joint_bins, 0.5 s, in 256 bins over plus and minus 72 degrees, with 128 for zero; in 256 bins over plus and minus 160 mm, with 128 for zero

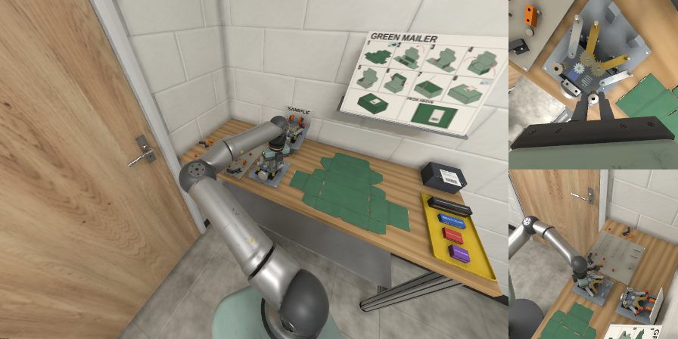R joints -31 72 -94 100 72 90 111, 524 -177 71, 0 0 -100, -3 -100 0, 19. Torso joints 479. Base. Head -21 44. Camera 9 121 627, 67 -26 -69, -36 -93 0

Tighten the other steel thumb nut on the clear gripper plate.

128 128 128 128 128 128 128 78 128 128 128 128 128 128
